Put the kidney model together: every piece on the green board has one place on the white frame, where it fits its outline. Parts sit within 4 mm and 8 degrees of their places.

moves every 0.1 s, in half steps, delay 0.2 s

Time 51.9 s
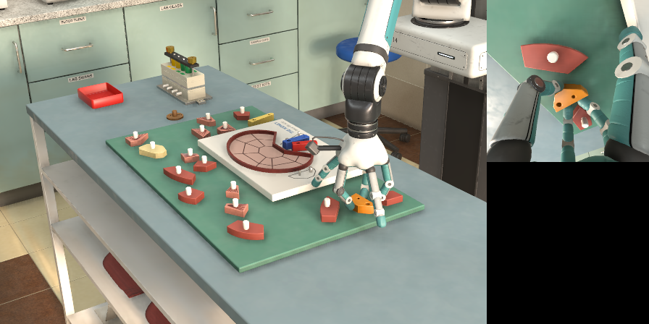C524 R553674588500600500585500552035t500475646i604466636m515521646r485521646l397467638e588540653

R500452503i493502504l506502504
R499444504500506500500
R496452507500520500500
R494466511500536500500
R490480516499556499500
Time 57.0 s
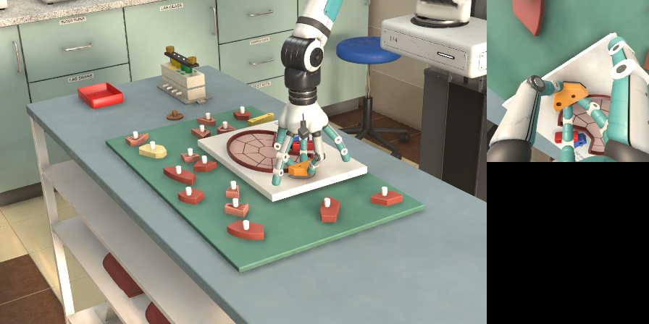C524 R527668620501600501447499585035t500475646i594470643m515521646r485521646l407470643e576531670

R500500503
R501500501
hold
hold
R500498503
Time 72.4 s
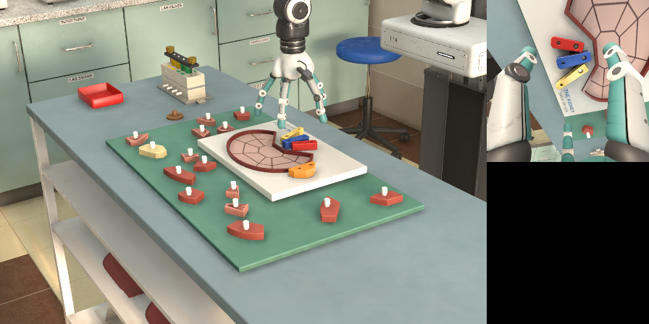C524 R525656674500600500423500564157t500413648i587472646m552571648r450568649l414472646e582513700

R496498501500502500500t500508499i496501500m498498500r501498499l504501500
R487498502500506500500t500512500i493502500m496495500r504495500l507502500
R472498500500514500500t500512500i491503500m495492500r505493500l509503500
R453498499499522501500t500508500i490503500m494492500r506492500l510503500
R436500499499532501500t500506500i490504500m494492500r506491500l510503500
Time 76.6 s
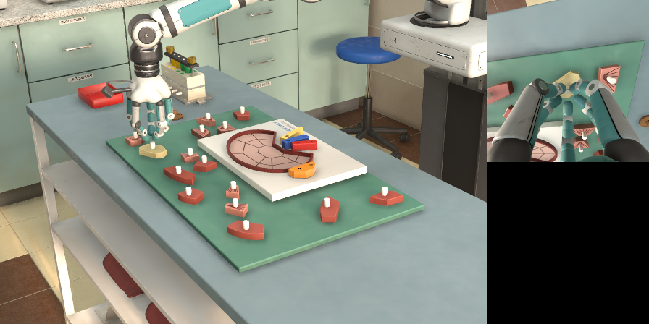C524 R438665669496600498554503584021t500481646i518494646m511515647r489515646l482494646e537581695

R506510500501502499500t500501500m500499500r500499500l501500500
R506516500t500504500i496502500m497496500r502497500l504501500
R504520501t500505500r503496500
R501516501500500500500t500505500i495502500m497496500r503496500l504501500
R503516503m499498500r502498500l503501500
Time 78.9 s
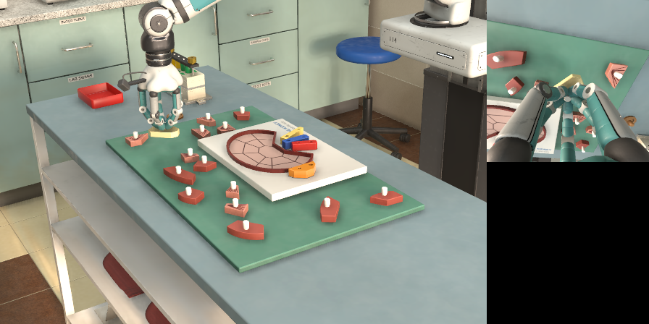C524 R448658666498600499520501598008t500488646i511496645m507509646r493510646l488496645e542561694

R582498482501412499500
R582498482500414497500
R582498482500414497500
R580496484499414499500
R580496484499414499500
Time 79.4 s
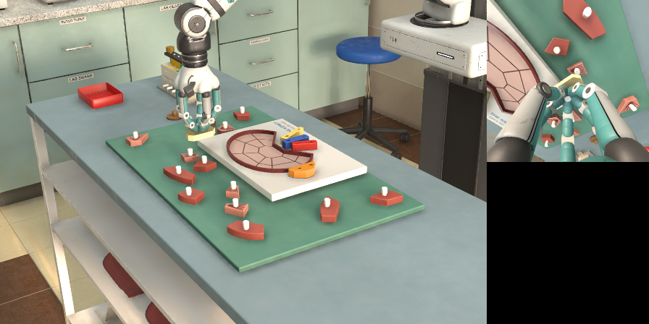C524 R470658661500600499443500582008t500488646i511496645m507509646r493510646l488496645e552542692

R580498484500412497500
R580498484500412497500
R580498484499414499500
R578498484499418499500
R566500487499428499500
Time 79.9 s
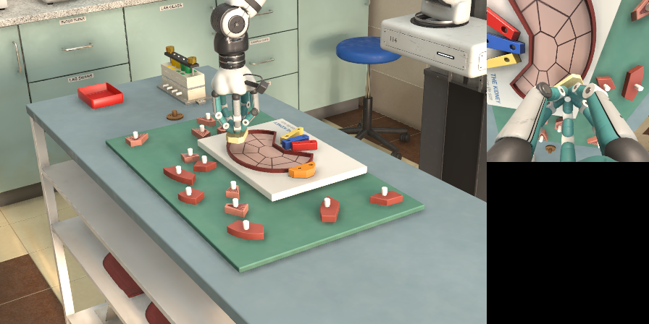C524 R492658656501600499401501513008t500488646i511496645m507509646r493510646l488496645e563530690

R552502490499442499500
R534506494499462499500
R518512498499482499500
R507514501499494499500
R503512503
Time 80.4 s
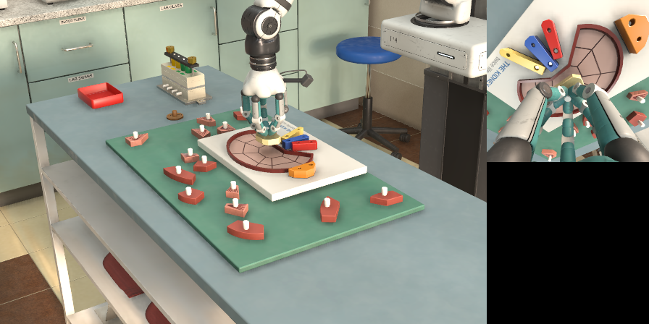C524 R509659652502600499411502454008t500488646i511496645m507509646r493510646l488496645e570524688

R500506503500500500500
hold
hold
Rr503495497
hold
R501498501
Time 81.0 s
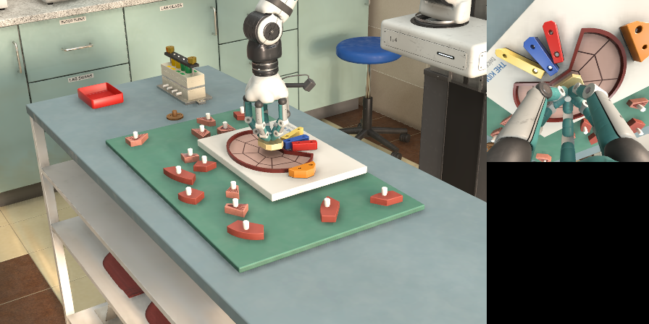C524 R509662652503600499412502452008t500488646i511496645m507509646r493510646l488496645e569525688

hold
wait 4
R499498504
hold
hold
hold
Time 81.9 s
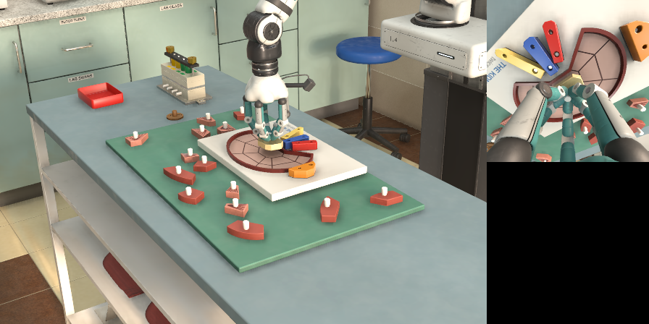C524 R509662652503600499412502452008t500488646i511496645m507509646r493510646l488496645e569525688

R500500503503500500500
R499502504504502499500
R499504504
R500506503
R500508503i495501498l506501497
R501508501
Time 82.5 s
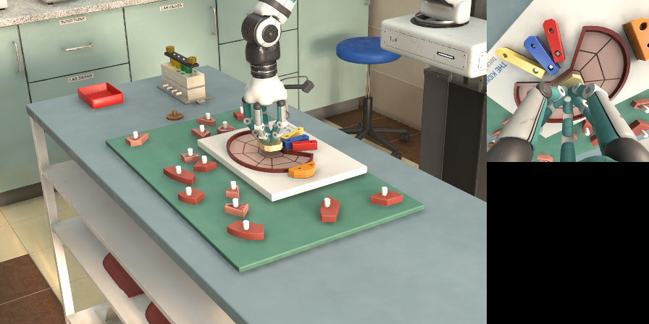C524 R509663652503600501412504453008t500488646i511496645m507509646r493510646l488496645e568526687

R501506501
R503506503
R503506503
R503504503
R500502503
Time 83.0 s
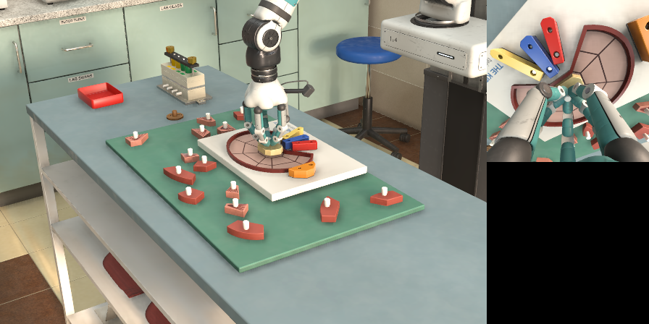C524 R509665652503600501412503453008t500487646i511496646m507509646r493510646l488496645e567528686

R500500503
hold
hold
hold
R501500501t500502499i497501499m498497499r501498499l503501499
R501502501t500499500i499500500m500499500r500499500l501500500
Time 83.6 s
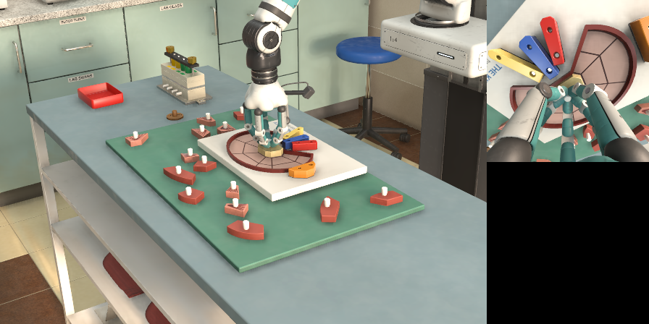C524 R509666652503600501412503453008t500487646i511496646m507509646r493510646l488496645e567528686

Ri501500500m500501500r500501500l499500500
Rm501501500r500501500
Rt500499500i501500500r499501500l499500500
Ri502500500m501502500r499502500l499500500
Rt500496500i504499500m503504500r498504500l496499500
Rt500497500i504499500m503504500r497504500
R500492503t500498500i504498500m503504500r497504500l497499500
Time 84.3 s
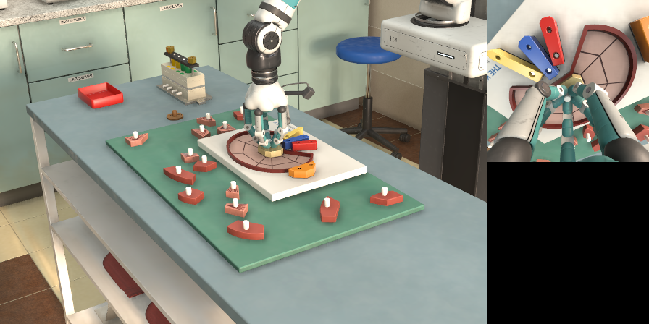C524 R509667652503600501412503453011t500485646i513496646m508510646r492511646l486495646e567528686

R500480503i503499500
R500466503m501502501r499501501
R500456503t500499501
R489460509499508501500i501500501r500500501l499500501
R470474516500520503500t500499500
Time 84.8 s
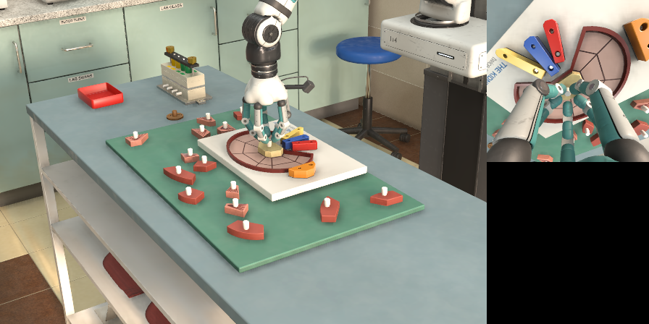C524 R509662652503600501412503453020t500482646i517494646m511515646r489515646l483494646e568526687

R445488524500536503500
R418496535500554506500
R397500545499568507500
R387498549497574509500
R383498550496576510500
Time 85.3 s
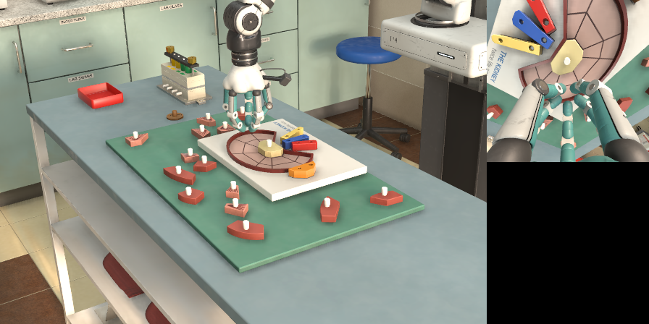C524 R494657658500600500401500485021t500481646i518494647m511515646r489515647l482494647e566527691

R383498550494578511500
R383498550493578510500
R384498549492576509500
R383500548490576510500
R382500549490578510500
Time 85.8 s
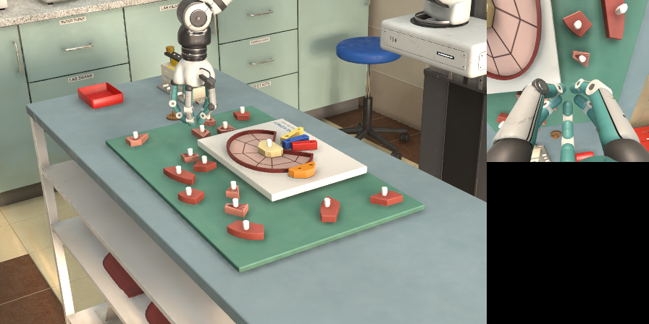C524 R461657672492600499417494555021t500481646i518494647m511515646r489515647l482494647e552540696

R391500545489572509500
R410506538490560507500
R425514530492548506500
R446524520493536504500
R468528513496522504500
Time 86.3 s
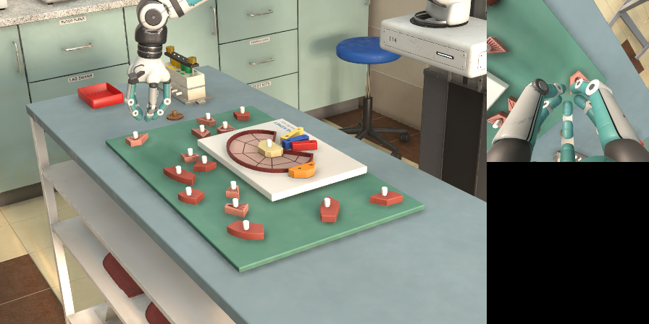C524 R432658684485599497468498595021t500481646i518494647m511515646r489515647l482494647e539563702

R487524507499510504500
R499516501
hold
R504500499
hold
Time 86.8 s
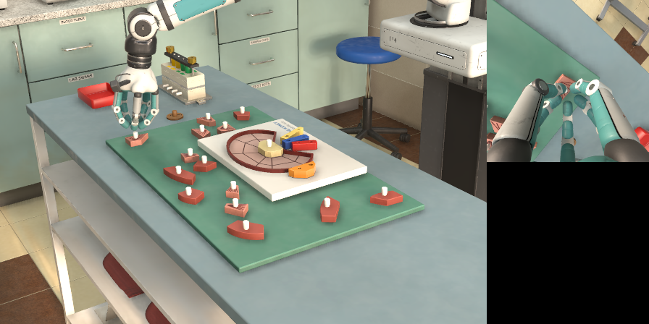C524 R425665686482598497483500598021t500481646i518494647m511515646r489515647l482494647e535580704

hold
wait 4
R504496499
hold
hold
hold
